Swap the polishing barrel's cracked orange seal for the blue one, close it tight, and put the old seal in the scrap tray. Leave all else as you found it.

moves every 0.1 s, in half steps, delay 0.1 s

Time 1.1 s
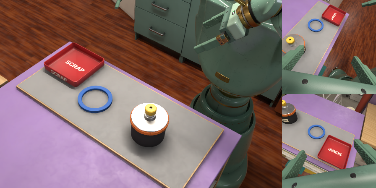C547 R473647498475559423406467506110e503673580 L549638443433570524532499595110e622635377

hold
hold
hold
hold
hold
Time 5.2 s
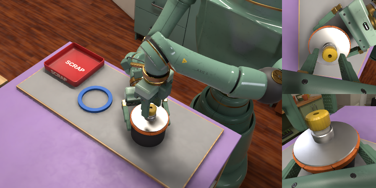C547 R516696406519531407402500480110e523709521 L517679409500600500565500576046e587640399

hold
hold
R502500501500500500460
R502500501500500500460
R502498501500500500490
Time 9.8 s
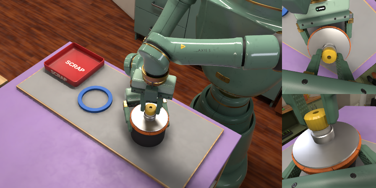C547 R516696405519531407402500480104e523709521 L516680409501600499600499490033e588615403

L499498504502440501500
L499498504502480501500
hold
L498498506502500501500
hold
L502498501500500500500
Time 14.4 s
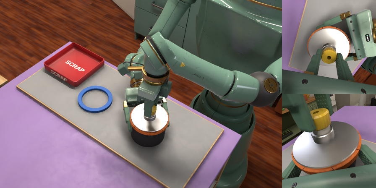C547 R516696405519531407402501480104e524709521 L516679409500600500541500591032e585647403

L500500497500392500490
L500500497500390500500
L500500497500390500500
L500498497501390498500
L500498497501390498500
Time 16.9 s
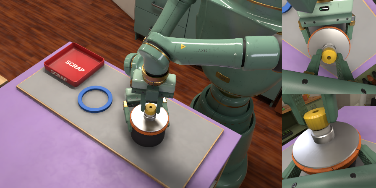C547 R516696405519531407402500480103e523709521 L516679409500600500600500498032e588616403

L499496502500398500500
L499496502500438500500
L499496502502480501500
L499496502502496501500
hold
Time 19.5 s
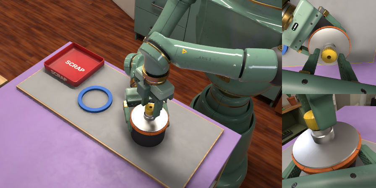C547 R516696405519531407402500480103e523708521 L516679409500600500552500415042e589623400

L502500501500606500500
L502500501498606499500
L500500500497604500500
L500500500499604502500
L502500501499606502500
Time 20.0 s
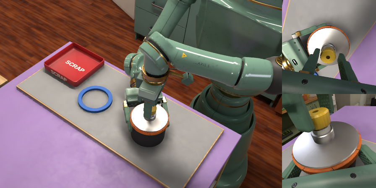C547 R516696405519531407402500480103e523708521 L516679409500600500455500411042e588631399

L502500501499606502500
L503500500500604500500
L501500498500604500500
L500500500499604502500
L502500501499606502500
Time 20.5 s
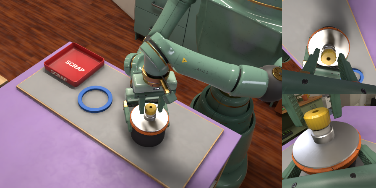C547 R516696405519531407402500480103e523708521 L516679409500600501400500492042e587638399

L502500501499606502500
L500500500499604502500
L500498500497604500500
L502500501497606500500
L502500501500606500500e498512506
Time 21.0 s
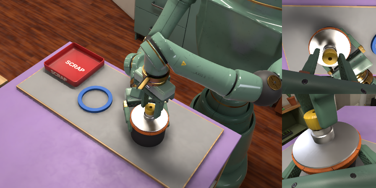C547 R516696405519531407402500480103e523708521 L516679409500600500441500581042e586644402

L500500500500604500500e500500500
L500498500500604500500e503498500
L503498500500598500483
L502498501500564500500e502504501
L500500500500516500500
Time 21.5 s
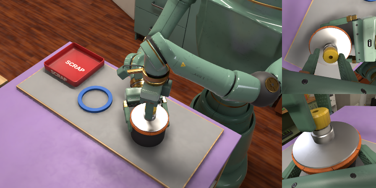C547 R516696405519531407402501480104e523708521 L516679409500600500532499595033e585646403

L501500496500458500500
L501500496500412500500
L501500496500392500500
L501500496498390499490
L501500496498390499500
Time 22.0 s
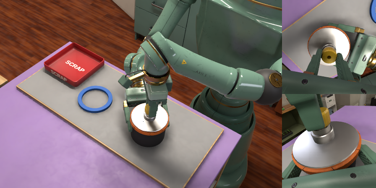C547 R516696405519531407402501480103e523709520 L516679409500600501473499596032e586643401

L499498494498388499500
L499498494498388499500
L501498496498390499500
L501498496498390499500
L501498496498388499500
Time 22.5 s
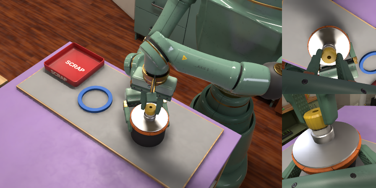C547 R516696405519531407402501480103e523709520 L516679409500600500403500526032e588635399

L501498496500388500500
L501498496501390498500
L501498496500390497500
L500498497500388497500
L501498498501388498500
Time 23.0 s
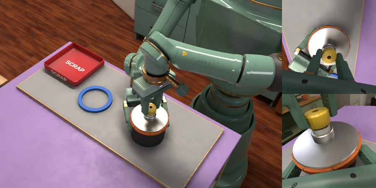C547 R516696405519531407402501480103e523709520 L516679409500600500429500430032e589628399

L501498498501390498500
L501498498501390498500
L501496498501388498500
L501496498503390500500
L500496500503390500500e500466513
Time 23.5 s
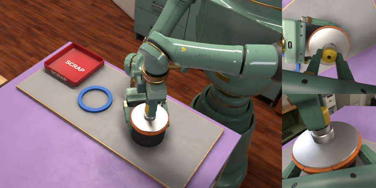C547 R516696405519531407402500480103e523709521 L516679409500600499526499403032e589621401

L500496500501390498500
L500496500500392500500e501480508
L500496500500392500500e504494501
L500496500500392500500e500500500
L500496500500392500500e503498500
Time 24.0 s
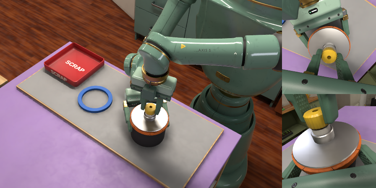C547 R516696405519531407402501480103e524708521 L516679409501600500597499474032e588615403

L500496500502392501500
L499496502500392500500
L499496502500400500500
L499496502502440501500
L499496502502480501500
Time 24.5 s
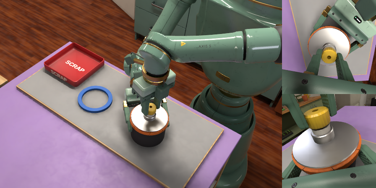C547 R516696405519531407402501480103e524708521 L517679408500600499576500565032e588612405

hold
hold
L502498501500500500500
hold
hold
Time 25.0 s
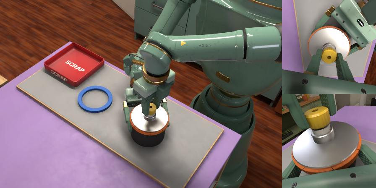C547 R516696405519531407402500480103e524708521 L517679409500600499573501568032e588611405

hold
L502498501500500500500
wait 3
L500498500500500500514
L499498502500504500510
L499496502500514500500
L500498500500550500500
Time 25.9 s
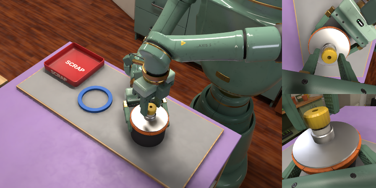C547 R516696405519531407402500480103e524708521 L516679409500600499575500566042e588611405

L500498500500588500500
L501500498500604500500
L501500498500606500500
L502500501499606502500
L502500501499606502500
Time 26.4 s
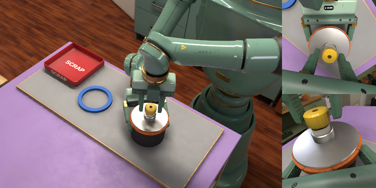C547 R516696405519531407402500480103e524708521 L516679408500600500599500486042e589617402

L502500501500606500500
L500500500500606500500e498522496
L500498500499606502500
L503498500499606502500
L503500500500606500500
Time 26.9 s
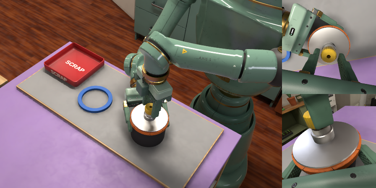C547 R516696405519531407402500480103e524708521 L516678409500600500538500408042e589624400

L500500500500606500500
L499500502499606502500
L502500501499606502500
L503500500497606500500
L502500501497606500500
